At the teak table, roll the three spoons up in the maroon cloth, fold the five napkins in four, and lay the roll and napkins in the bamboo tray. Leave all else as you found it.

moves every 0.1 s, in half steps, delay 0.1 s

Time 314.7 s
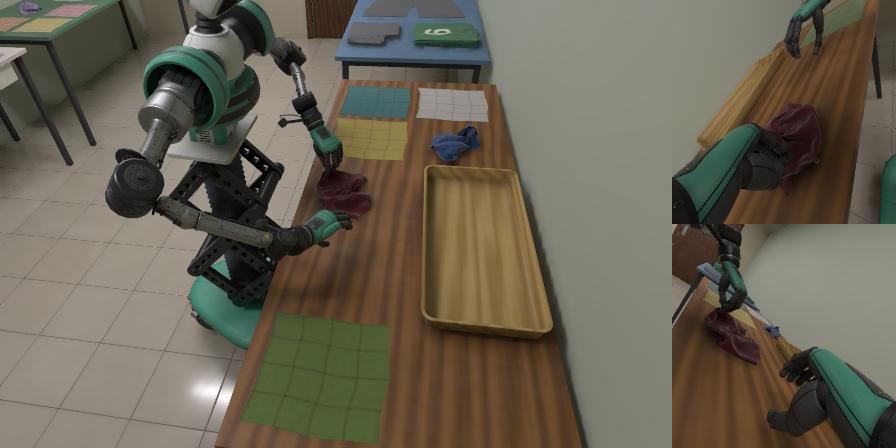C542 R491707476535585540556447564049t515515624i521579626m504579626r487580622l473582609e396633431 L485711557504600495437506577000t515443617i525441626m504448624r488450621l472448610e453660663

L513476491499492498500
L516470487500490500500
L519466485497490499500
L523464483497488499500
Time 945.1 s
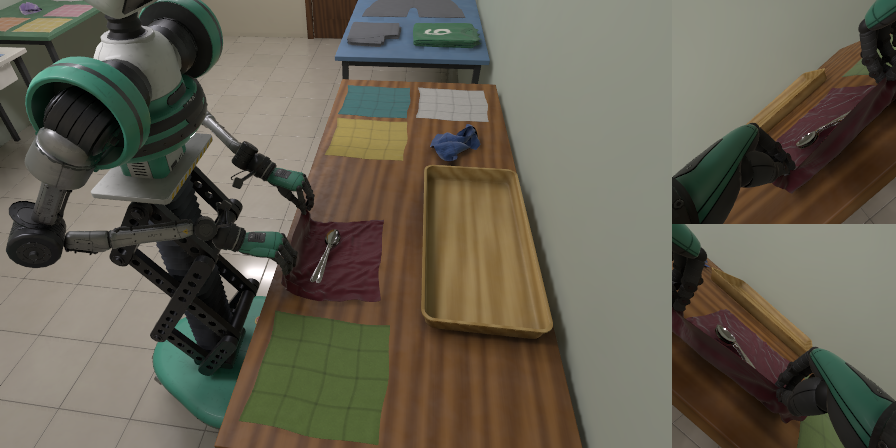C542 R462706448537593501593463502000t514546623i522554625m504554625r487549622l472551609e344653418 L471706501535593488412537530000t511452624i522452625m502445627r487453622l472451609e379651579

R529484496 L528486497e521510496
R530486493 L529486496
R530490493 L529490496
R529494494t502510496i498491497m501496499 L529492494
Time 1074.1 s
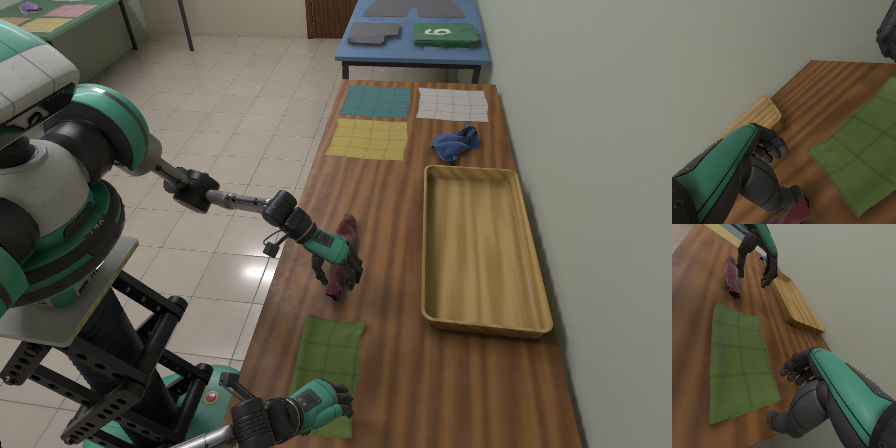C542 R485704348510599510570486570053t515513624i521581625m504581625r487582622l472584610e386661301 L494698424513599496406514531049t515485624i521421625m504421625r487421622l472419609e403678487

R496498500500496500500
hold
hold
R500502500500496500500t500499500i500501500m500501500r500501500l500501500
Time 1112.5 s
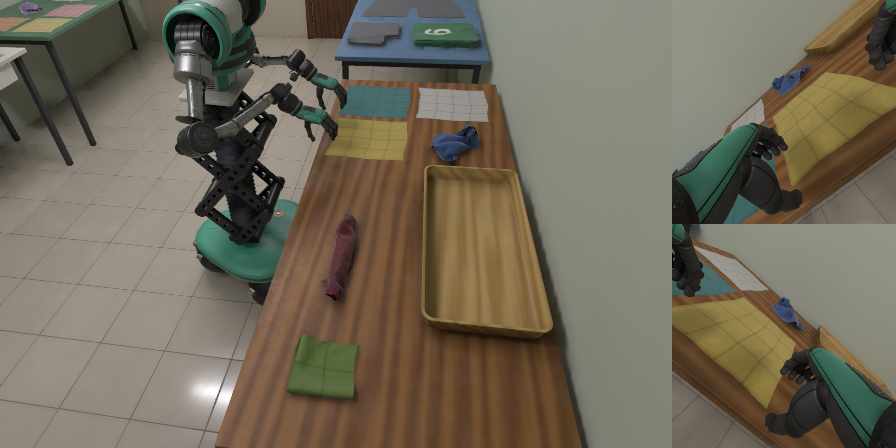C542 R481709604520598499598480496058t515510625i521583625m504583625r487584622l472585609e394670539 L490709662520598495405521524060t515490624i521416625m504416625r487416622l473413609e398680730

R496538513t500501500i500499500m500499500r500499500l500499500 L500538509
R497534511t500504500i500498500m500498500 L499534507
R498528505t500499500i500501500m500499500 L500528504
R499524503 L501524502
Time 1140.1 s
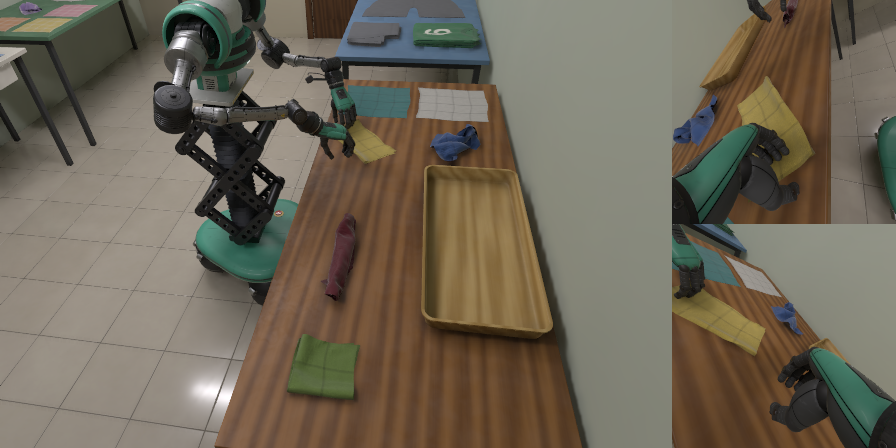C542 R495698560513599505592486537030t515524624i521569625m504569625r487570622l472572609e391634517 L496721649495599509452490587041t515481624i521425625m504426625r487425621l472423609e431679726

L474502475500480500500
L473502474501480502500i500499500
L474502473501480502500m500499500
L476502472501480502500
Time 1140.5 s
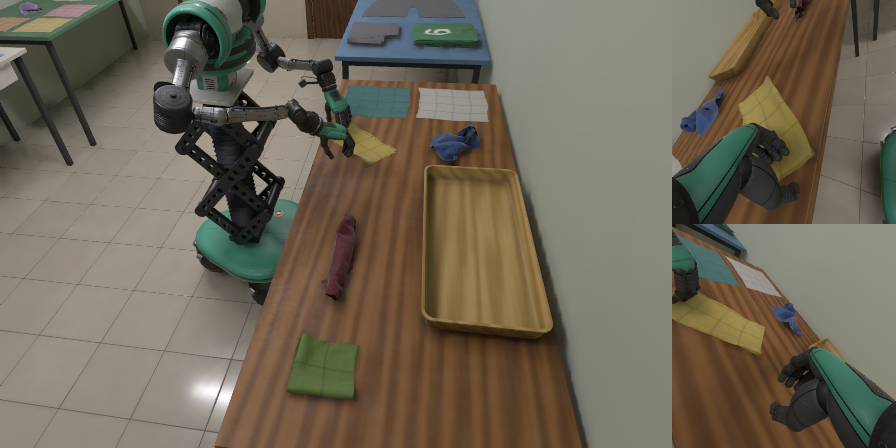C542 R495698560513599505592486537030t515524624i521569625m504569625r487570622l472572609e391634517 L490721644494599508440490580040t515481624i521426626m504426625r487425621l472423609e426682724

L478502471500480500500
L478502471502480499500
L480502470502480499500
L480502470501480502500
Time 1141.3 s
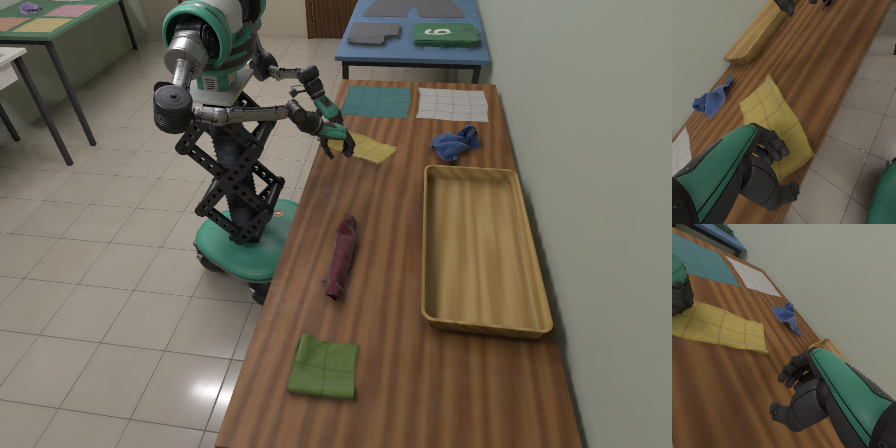C542 R495698560513599505592486537030t515524624i521569625m504569625r487570622l472572609e391634517 L483721632492600506421490560041t515481624i521426625m504425625r487425621l472423609e419687712

L484502465501480502500i500498500e504502473
L487502466502480499500e517500480
L490502467500480500500e522498482
L491502466500480500500e525498483
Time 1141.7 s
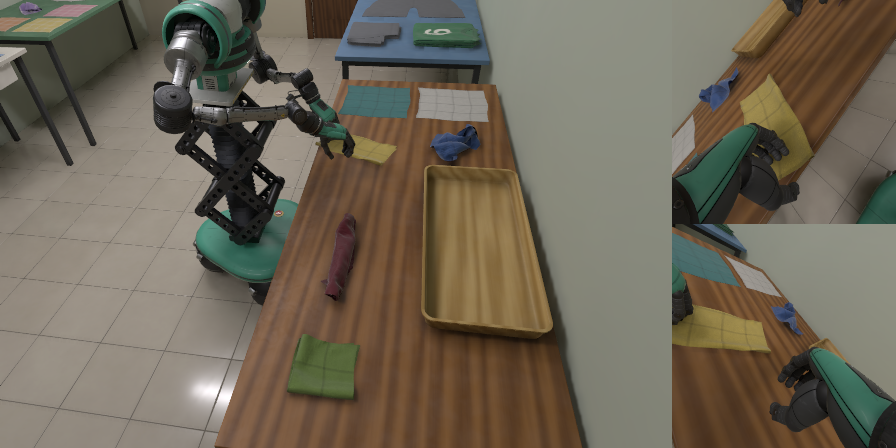C542 R495698560513599505592486537030t515524624i521569625m504569625r487570622l472572609e391634517 L480721625491599505413490548041t515481624i521426625m504425625r487425621l472423609e419687707

L492502468501482502500e523498479
L496502471501484502500e518500475
L497502472501484502500e514500475
L497502472500484500500e512498476
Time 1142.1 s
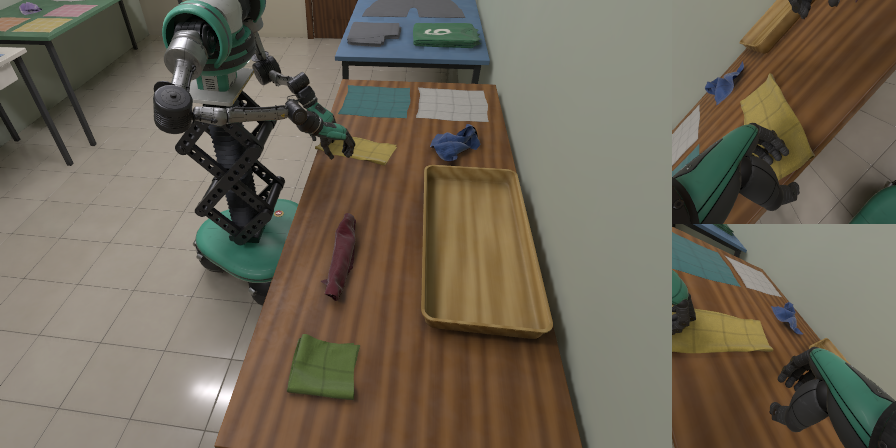C542 R495698560513599505592486537030t515524624i521569625m504569625r487570622l472572609e391634517 L479721619490599504408490537041t515481624i521426625m504425625r487425621l472423609e423687703

L496502475500486500500i501498501m500500501
L497502477500488500500
L497502477500488500500
L497502477501488502500
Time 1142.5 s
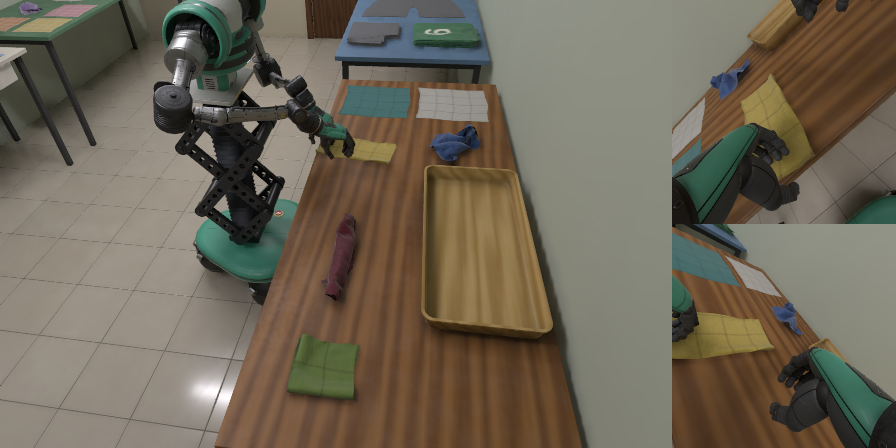C542 R495698560513599505592486537030t515524624i521569625m504569625r487570622l472572609e391634517 L479721614490600502404490528041t515481624i521425626m504426626r487425621l472423609e425687698

L497504477501488502500i500499500
L501504479501488502500
L501504484500490500500
L501504488m499500500
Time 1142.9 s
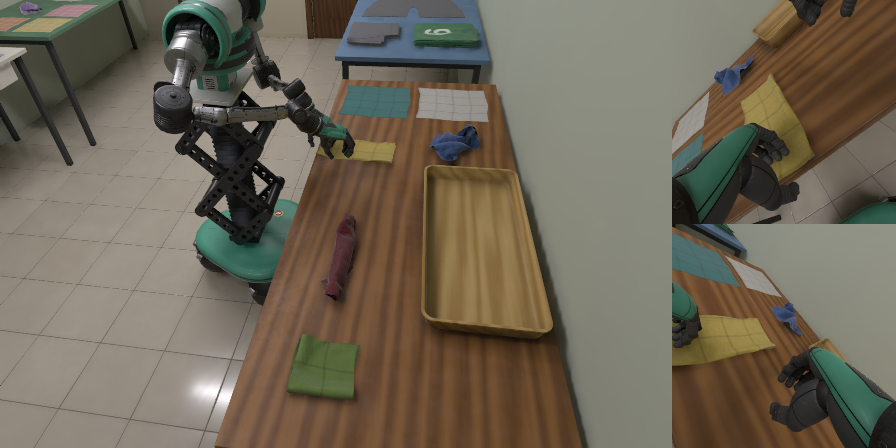C542 R495698560513599505592486537030t515524624i521569625m504569625r487570622l472572609e391634517 L478721610490599502402490519040t515481624i521426625m504426626r487425621l472423609e424687691

L499504494501498502500m499499500
hold
Lm500499500
hold
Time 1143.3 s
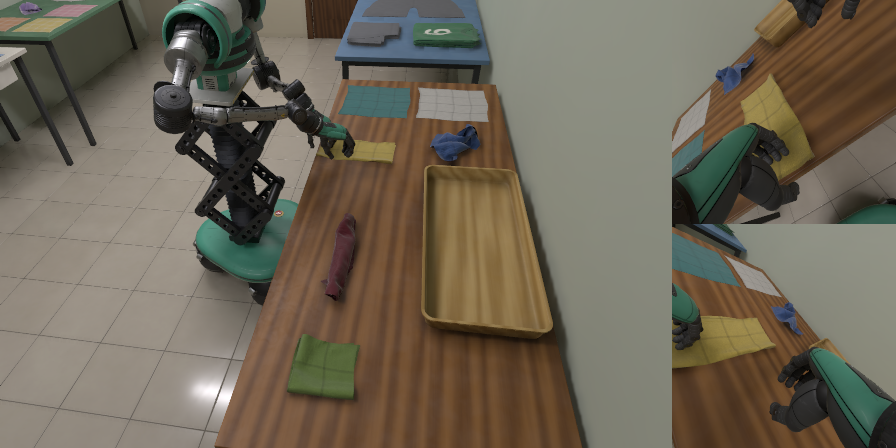C542 R495698560513599505592486537030t515524624i521569625m504569625r487570622l472572609e391634517 L478721609490599502402490517040t515481624i521426625m503426625r487425621l472423609e424687689

hold
R497500504 L500498500
R495502507500498500500i500501500m500501500 L500494500m501499500
R489506513501496497500 L500486500i501499500
R482510518501496497500t500499500r500501500l500501500 L501480502
R477512525501496497500 L501480502i500501500
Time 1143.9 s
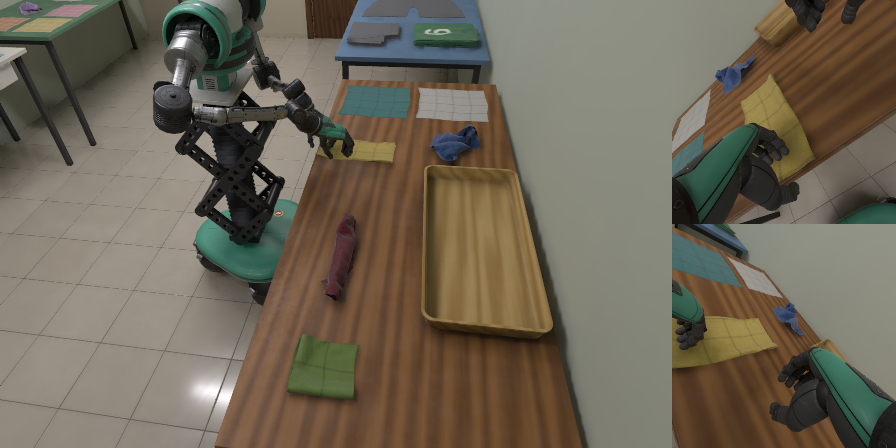C542 R494698562513599505591486538031t515524624i521570625m504570625r487570622l472572609e391634517 L478720609489599502402489518041t515481624i521425626m504425625r487425621l472423609e424687689

R476514528501494497500 L501486502t500499500
R474516532501492497500 L501492502499502498500m500501500
R473516534503492496500 L501496506498506496500
R472518537503494496500 L501500515497512495500
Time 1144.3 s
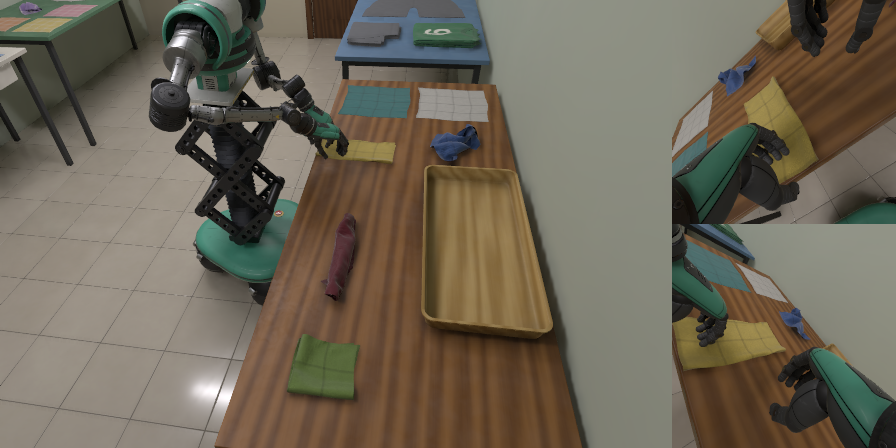C542 R489701567515599506589484542032t515523624i521570625m504570625r487571622l472573609e389632517 L478717609490599502402490518040t515480624i521425626m504425625r487425621l472423609e425686689

R472518537501494497500i500501500m500501500 L500500522495518491500i500501500r500501500l500501500
R475518538502494499500 L501500529494524489500
R477518539502496499500 L501500533492528489500
R479520542502496499500 L503500537492530489500
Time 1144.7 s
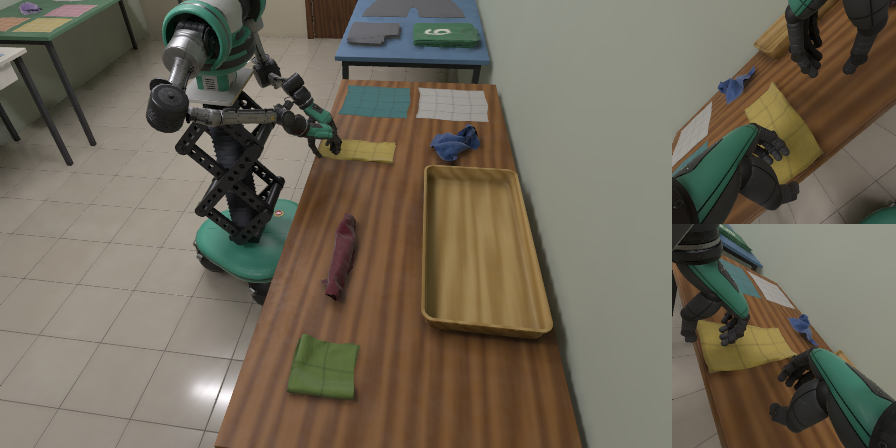C542 R484705574517598508587481545032t515523624i521571625m504571625r487571622l472573609e388634517 L479717613496600500405496530039t515480624i521426626m504426625r487425621l472424609e424687697

R482520548 L502500539493530486500m500501500
R483520554 L502500539493532486500
R483520558499498498500 L502502539491532487500e508478588
R483522563501496497500 L504500538491532487500
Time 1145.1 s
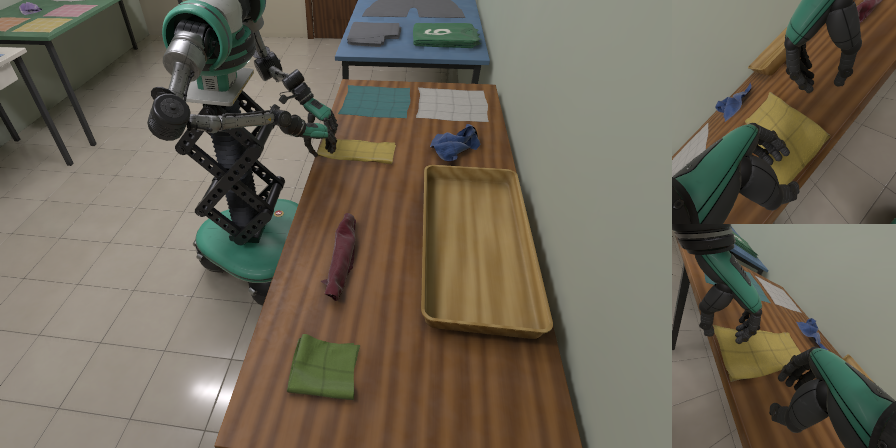C542 R480709584517598509586481547033t515523624i521571625m504571625r487571622l472573609e385643520 L480717620504600495413506549039t515480624i521426626m504427625r487426621l472424609e424685713

R483524563 L503500537493530486500t500499500i500501500r500501500l500501500
R488522558 L502500530494526488500
R488522551500498500500 L502502526494520492500
R493520538 L501502520495514496500
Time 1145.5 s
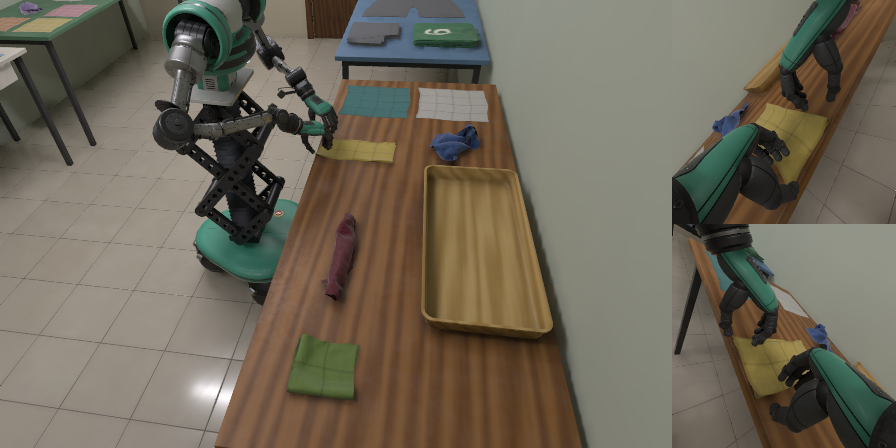C542 R477714596518598510585480548033t515523624i521571625m504571625r487571622l472573609e383655527 L480717627512599488426517565038t515480624i521427626m505427625r487426621l472424609e425680728

R493518526 L502500512498510496500
R498518513 L500502504
R497518504 L501506502499502498500
R499516498 L500510500
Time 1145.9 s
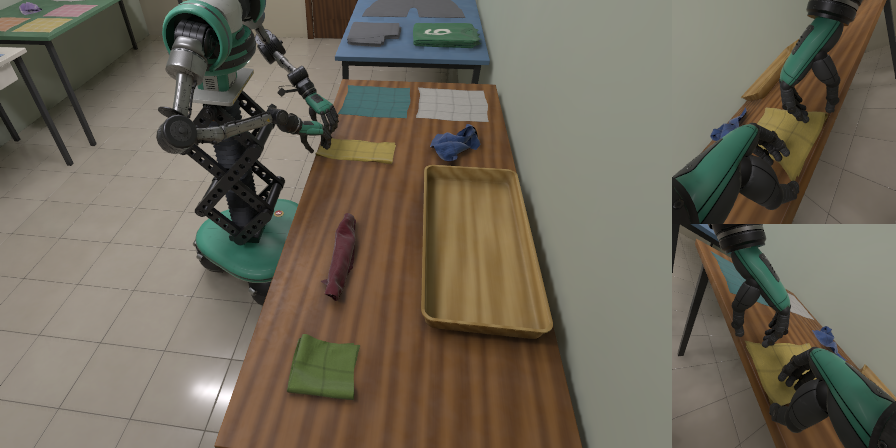C542 R476717602518598510585480549033t515523624i521571625m504571625r487571622l472573609e383661532 L481717630514598485432520571038t515479624i521427626m505427625r487427621l472425609e426677733

R500514500 L500514500
R500516500 L499516498
R500514500 L500518500
R500512500 L500516500
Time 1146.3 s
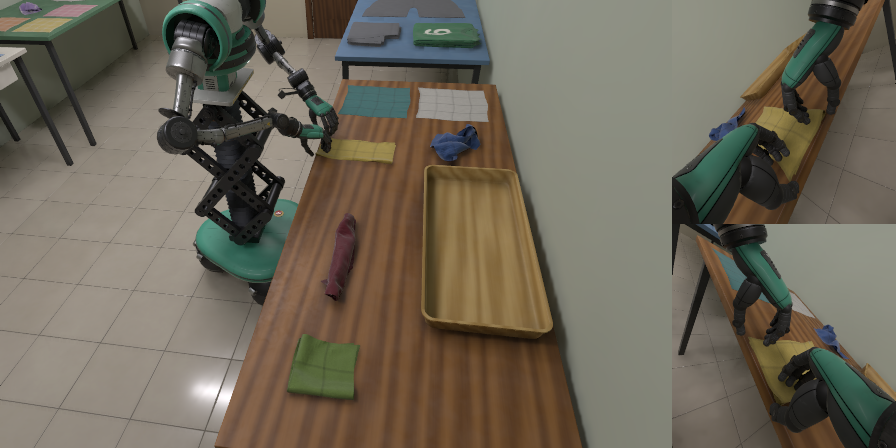C542 R476721601518598510585480549033t515523624i521571625m504571625r487571622l472573609e382662533 L481720630514598485432521571038t515479624i521427626m505427625r487427621l472425609e425677733

R500510500 L498514501
R500508500 L498512501
R500506500 L500508500
L500504500
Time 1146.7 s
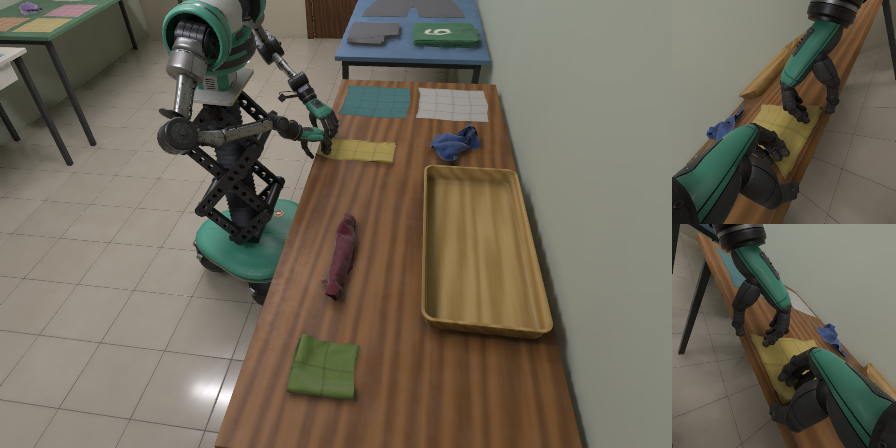C542 R476723601518598510585479549033t515523624i521571625m504571625r487571622l472573609e382663533 L481723630514598485432521571038t515479624i521427626m505427625r487427621l472425609e424678733

Lm499501500
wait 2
L501500502
Rm500500501 L501498502
L501496502
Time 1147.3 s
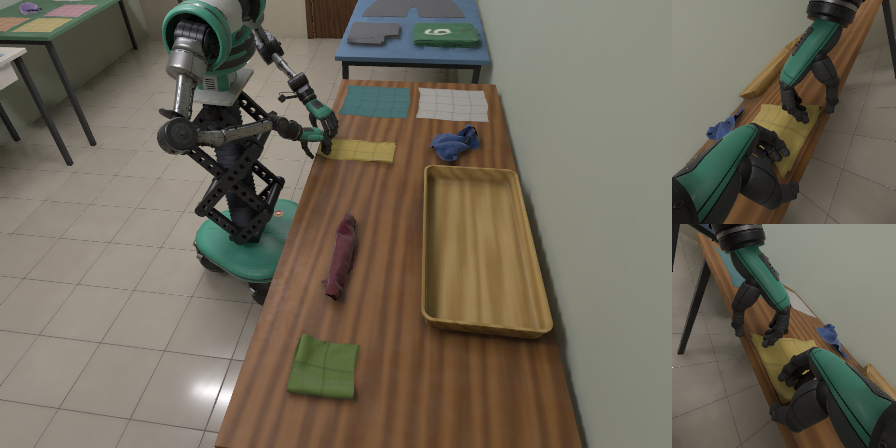C542 R476723601518598510585479549032t515523624i521571625m504571625r487571622l472573609e382663533 L481723630514598485432521571037t515479624i521427626m504427625r487427621l472425609e424678733

L500496500
L500496496
L500498491
L499498489
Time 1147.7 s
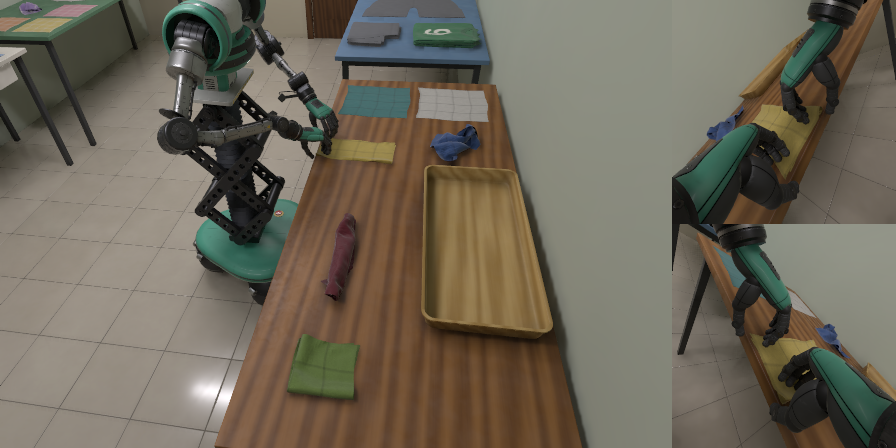C542 R476723602518598510585479549032t515523624i521571625m504570625r487571622l472573609e382663533 L481722629514598485432521571037t515479624i521427626m504428625r487427621l472425609e424678733

L499500489
L500502491
L500504496m500499500
L500504500
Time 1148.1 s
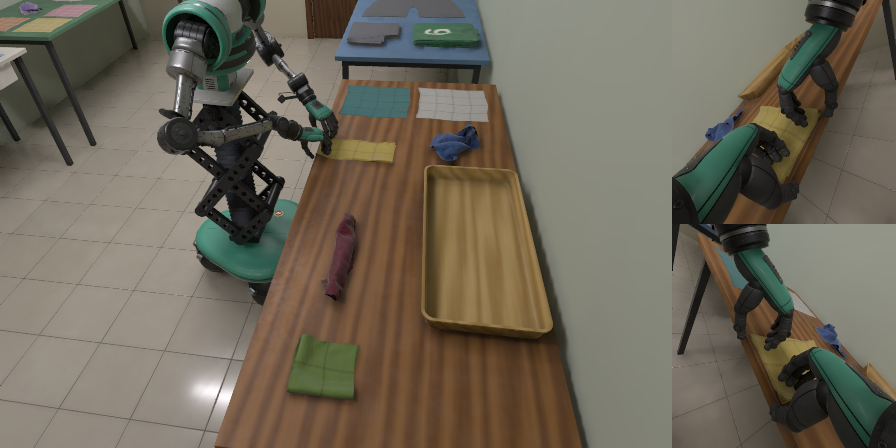C542 R476723602518598510585479549032t515523624i521571625m504571625r487571622l472573609e382663533 L480723627514598485432521571037t515479624i521427626m504428625r487427621l472425609e425679731

L500504500
Rm500501501
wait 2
R497504499502500499500t500502500i500499500m500499500r500496500l500496500 L498502501499500498500t500498500i500502500r500504500l501504500
R496504500503500496500t501507499i500497500m500498500r500494500l500494500 L496502500496500497500t501493499i500504499m501501500r500506500l501506500
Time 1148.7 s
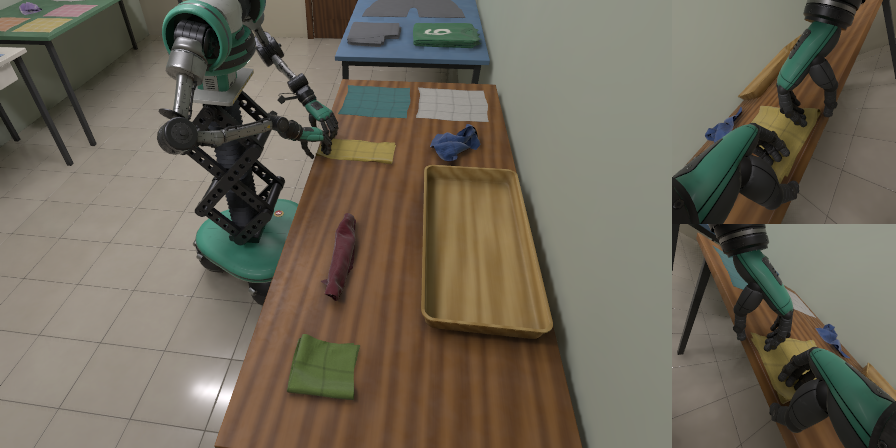C542 R476723602518598510585479549032t515523624i521571625m504571625r487571622l472573609e382663533 L480723627514598485432521571037t515479624i521427626m504427625r487427621l472425609e424679731

R494504501504500495500t500501500i500499500m500499500r500497500l500497500 L496502500495500496500t500499500i500501500m501500500r500503500l500503500
R495504503504500495500t500507498i500496499m500497499r500497500l501497500 L495502498495500496500t500493499i500505499m500502500r500504500l500504500
R496504502503500496500t499500501i500498500m500498500r500501500l501501500 L495502498495500496500t499500500i500501500r501500500l499500500
R496502502502500495500t500502500m500499500r500498500l500498500 L495502498495500496500t500498500i500504500m500504500r500501500l500501500
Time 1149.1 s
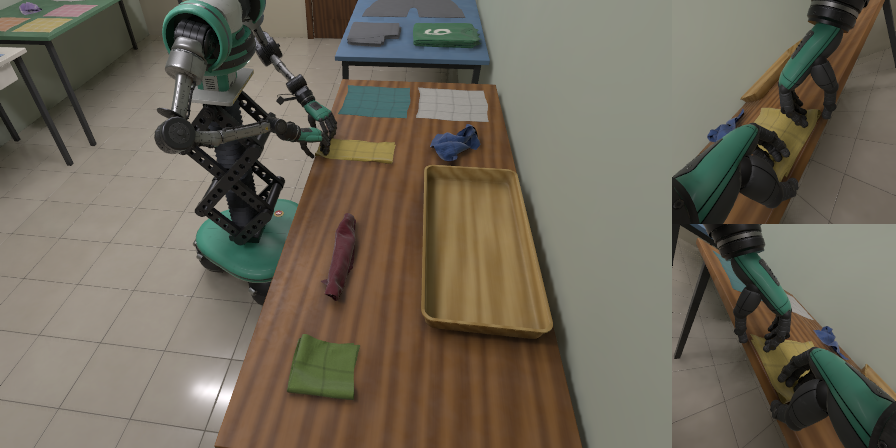C542 R475723602522597513584475548027t515527624i521569625m504570625r487566622l472568609e380663534 L480723627517597482433525570032t515476624i521429625m504428625r487431621l472429609e422679732

R495502503503500494500t501507498i500496499m500498499 L497502499495500496500m500504500
R495502503503500494500t500501500i500497500m500496500 L496502500495500496500t500498500i500504500m500504500r500502500l500502500
R495502503503500494500i500497500 L496502500495500494500i500504500m500504500r500502500
R496502500503500494500t499498502i500497501m500497501r500499500l500499500 L495502498495500494500t500496499i500503499m500501500r500504500l500504500
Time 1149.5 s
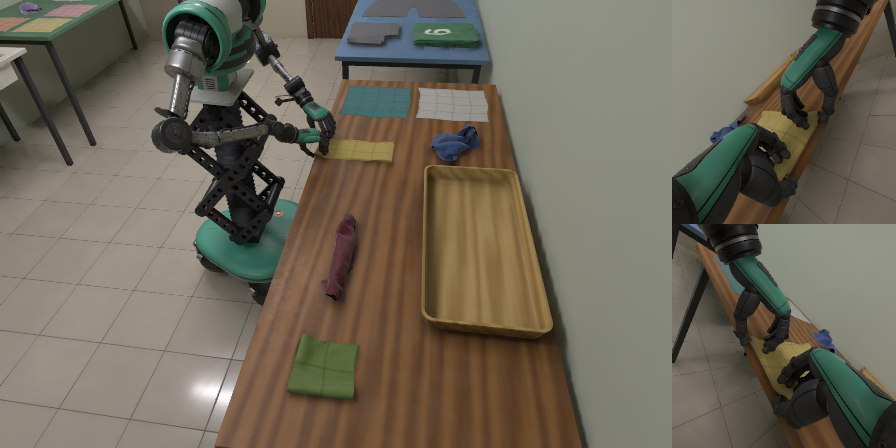C542 R475723602526596515583470548019t516533623i521566625m504567624r487565622l472567609e377663535 L479723627520596479434529569027t515473624i521432625m504431625r487433621l472431609e420679732

R496502500505500493500t500499500i501500500m501500500r500497500l500497500 L495502498493500495500t500500501i500502500m500501500r500502500l500502500
R496502502505500493500t501510497i500495498m500497499r500496500l500496500 L495502498493500495500t500497500i500504500m500505500r500503500l501503500
R495502503503500494500t502519494i500490497m500494498r500496500l500496500 L497500499495500496500m500504500
R496502502502500495500t502521493i499489497m500493498 L497500499496500497500t500496500i500505500m500505500r500503500l500503500
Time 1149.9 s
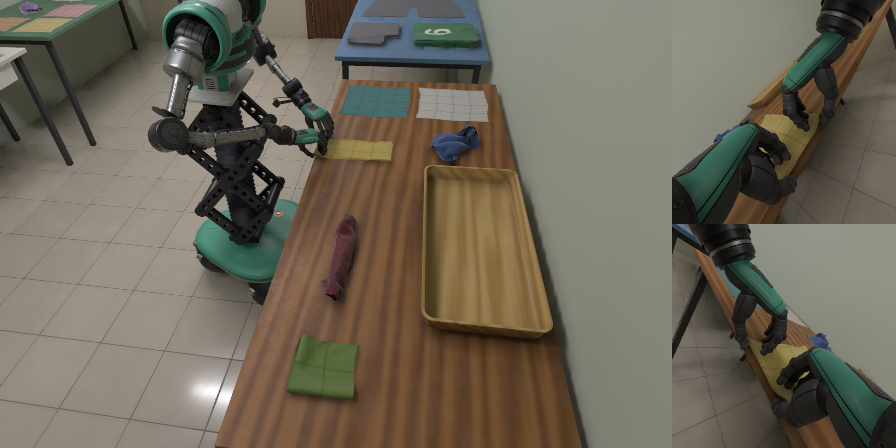C542 R474723603531594518581465547018t515532624i521564625m504566625r487562622l472564609e375663536 L478723627524594474435535567023t515472624i521435625m504434625r488436621l472434609e416679733

R496500502503500496500 L497502499496500497500t500498500i500502500m500501500r500504500l500504500
R498502501503500496500i499493498r500498500l501498500 L496502500496500497500t501489497i500506498m500503499r500505500l500505500
R498502501503500496500m500498500 L496502500498500496500t502481493i499511496m500505498r500504500l500504500
R498500501t501509497i500492498m500498500 L497500499498500496500t502480493i499512496m500506498r500503500l500503500
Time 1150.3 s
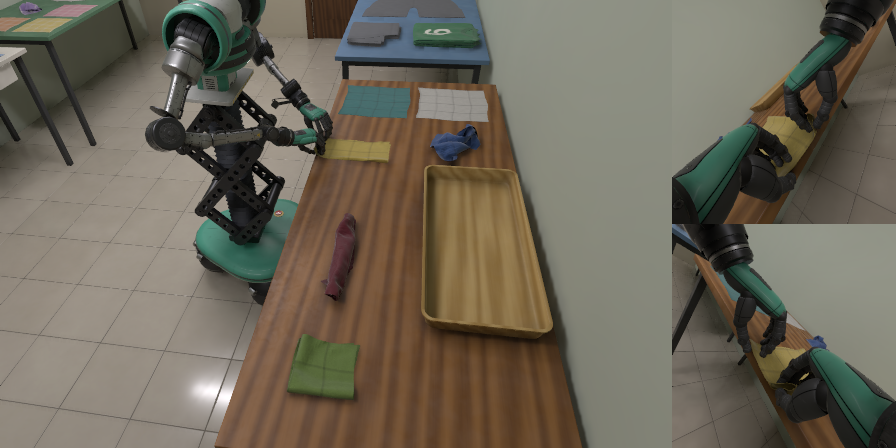C542 R473723603534592519580461546000t517544620i521559624m504560623r487559622l472561609e372663537 L477723626526592472436539566014t515467624i521438625m504437625r488440622l472438609e414679733

R498500501501500497500t501510496r500498500l500498500 L497500499
R498500501i500491497m500497499 L499500498
R498500501t501510496i499490497m500497499r500498500l500498500 L499500498t501490496i500510497m501503500r500502500l500502500
R499500503 L497498499t500496499i500507498m500501500
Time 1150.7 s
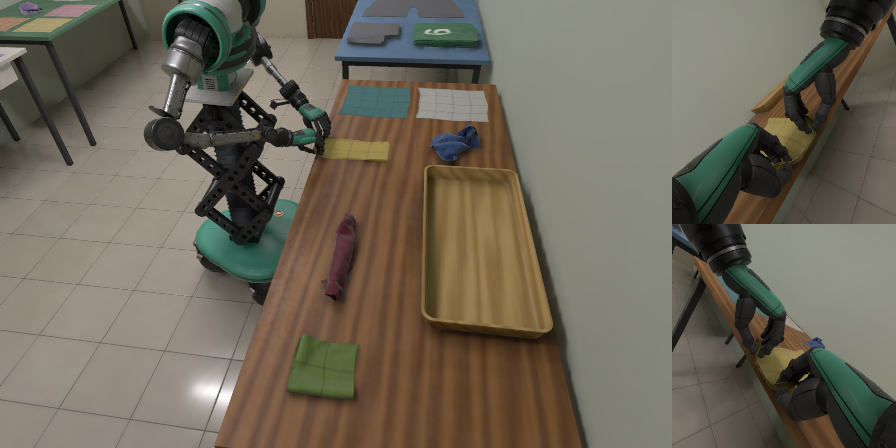C542 R473723604535591520579459545000t517545620i521559624m504559624r487557622l473559609e371663537 L477723626528592471437540566000t516456621i521442624m504442623r488443622l472441609e412679733

R499500503t500507498i500492498m500498500 L496498497t499501501i500504499m500500501r500502500l500502500
R496498502t500502500i500495499m500499501r500498500l500499500 Li500505499r500502500l500502500
Rt500501500
Rl500498500 Lt500498500m500501500
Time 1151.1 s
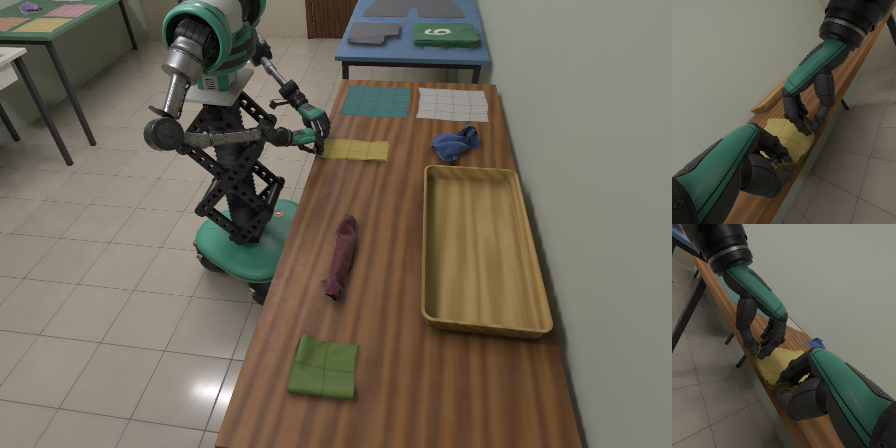C542 R473723604535591520579459546000t517545621i521558625m504558624r487556622l473558609e371664538 L476723625528592471437540566000t516457622i521444624m504442624r488445622l472443609e412680733

Rr500499499 Li499504499r500501500l500501500
hold
Lt500497499m500502500r500501500l500501500
Lt501496499i500505499r500501500
Lr500501500l500501500
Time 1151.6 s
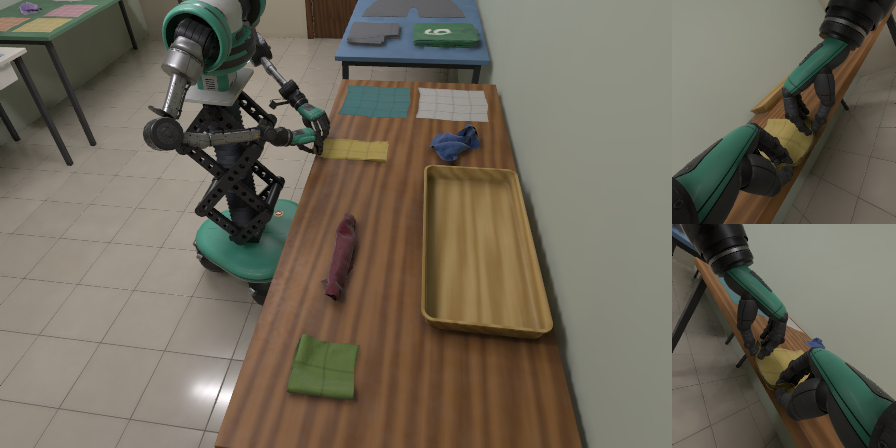C542 R472723604535591520579459546000t516544622i521558625m504558625r487554621l473556609e371663538 L476723625528592471437540566000t515458622i521444625m504443625r488447622l472445609e412680733

Lr500501500
Lt501494498i500506498m500503499r500502500l500502500
Lt501491497i499507497
Lt501489496i499508497m500504499
Lt502487495i499510497
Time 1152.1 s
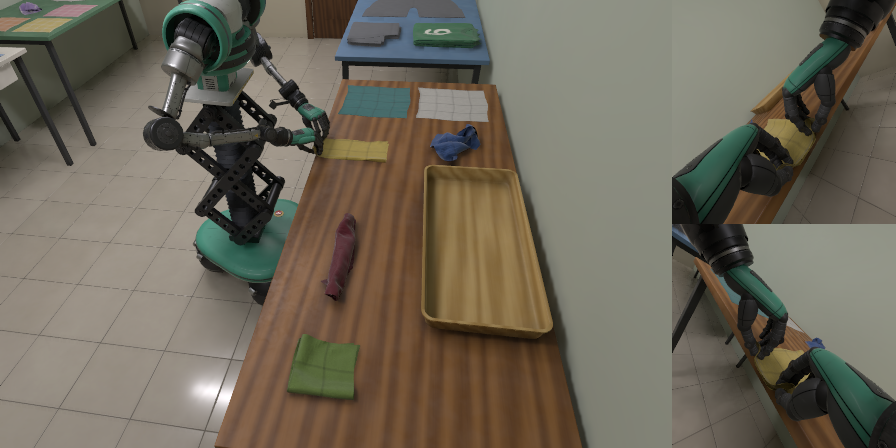C542 R472723604535591520579459546000t516544622i521558625m504558625r487554621l473556609e371663538 L476723625528592471437540566000t515457623i521445625m504444625r488449622l472447609e412680733

L498500501t502484493i499512495m501505498
R501498502 Lt503483493i499513495m501505498
R501496502 L500498500r500501500l500501500
R500492500499500503500 L500494500m500505498
R500490500 L500492500501500502500t502487494i500512495
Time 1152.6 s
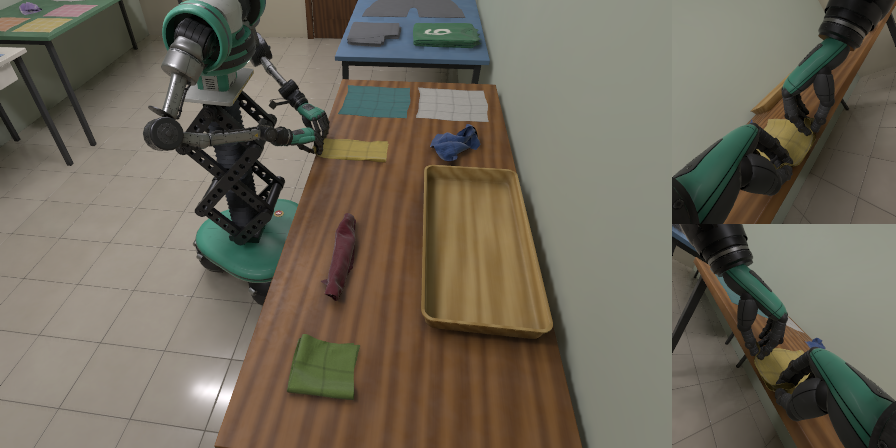C542 R472723604535591520579459546000t516544622i521558625m504557625r487554621l473556609e371664538 L476722626528592471437540566000t515456623i520444626m504445625r488450622l472448609e412680733

R502488499 L500490500t502493497i500509497m500503499
R502490499498500501500 L502488499501500502500t501495499i500507498m500502500
R504488498497500504500 L504488498504500503500
R506486499498500505500 L505486497504500503500t501494498
